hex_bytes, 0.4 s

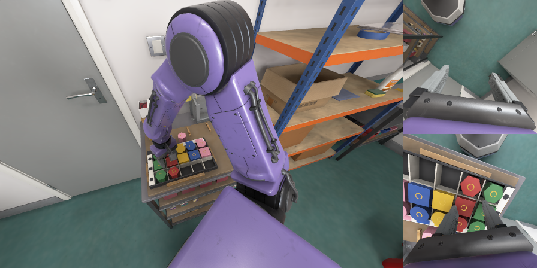R -150 525 334, 0 100 0, -69 0 -72, 56. L -548 280 -149, 0 100 0, -64 0 -77, 94. Base. Head -50 47. Camera 1380, 0 72 69, 100 0 0

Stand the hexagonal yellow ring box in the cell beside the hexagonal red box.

37272780881580D8B2678800800800800800800000800800800800800
